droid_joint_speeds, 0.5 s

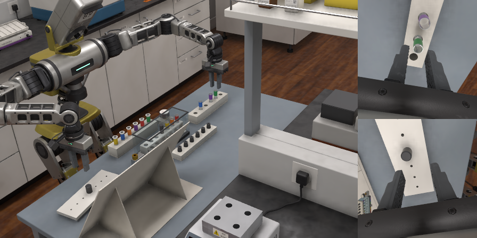R joints 119 68 -121 115 -82 83 -54, 386 -306 126, 0 0 -100, -99 -15 0, 40. L joints 107 75 -111 87 -85 86 -79, 427 470 107, 0 0 -100, -100 0 0, 26. Torso joints 413. Base. Camera 1506 -1112 1071, -55 66 -51, 79 60 -7

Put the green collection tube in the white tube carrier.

[0.00, 0.00, 0.00, 0.00, 0.00, 0.00, 0.00, 0.64, -0.06, 0.01, -0.01, 0.01, -0.01, -0.07, 0.01, 0.77, 0.000, 0.000, 0.000, 0.000]
